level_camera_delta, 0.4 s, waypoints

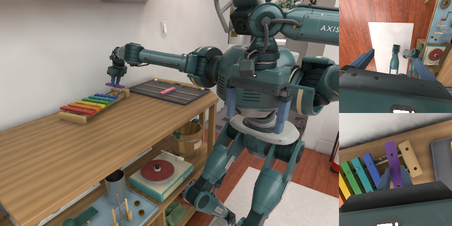R -348 375 1312, -33 91 25, 61 0 79, 27. L 183 226 460, 0 100 0, -65 0 76, 110. Base. Camera 476, -2 41 91, 100 4 0

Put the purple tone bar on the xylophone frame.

R475509474500475501474 L500500500 B500500500
